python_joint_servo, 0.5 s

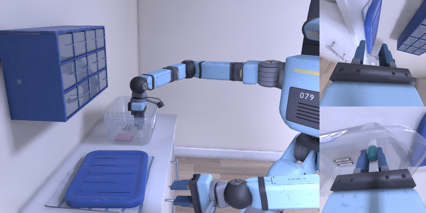R joints 83 71 -85 88 88 -88 62, 594 -579 96, 0 0 -100, 71 71 1, 24. L joints 77 10 -96 63 -13 6 0, 783 -108 66, 48 -84 -24, 7 -23 97, 37. Torso joints 185. Camera 1261 407 557, -59 -74 -31, -78 62 0
right.servo_j([1.442, 1.239, -1.476, 1.532, 1.531, -1.536, 1.075])
right.gripper.move(0.024)
left.servo_j([1.336, 0.179, -1.673, 1.091, -0.225, 0.107, 0.003])
left.gripper.move(0.037)
torso.move(0.185)

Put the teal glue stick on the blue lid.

right.servo_j([1.499, 1.241, -1.502, 1.535, 1.548, -1.566, 1.076])
right.gripper.move(0.017)
left.servo_j([1.337, 0.180, -1.673, 1.092, -0.224, 0.107, 0.003])
